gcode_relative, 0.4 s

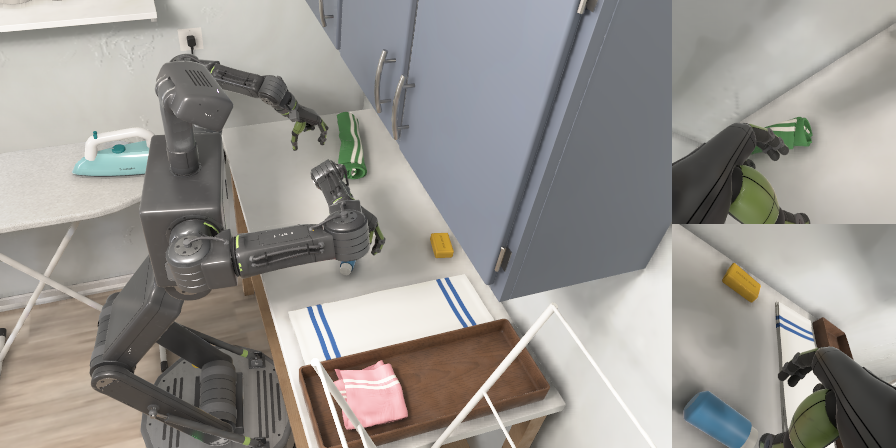R 437 21 97, -8 -21 -97, 93 -37 0, 64, tips 15 7 125, 24 86 126, 6 87 125, -10 40 66, -22 39 60. L 334 395 171, -1 0 -100, -94 -35 1, 71, tips 15 -4 124, 23 -89 126, 7 -90 125, -10 -40 66, -21 -39 59. Base. Camera 188 -1082 1228, 12 72 -68, 99 -13 4

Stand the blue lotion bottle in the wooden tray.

T1 G91 G1 X-9.7 Y33.8 Z-7.3 A-13.0 B4.8 C-0.7 S63.9
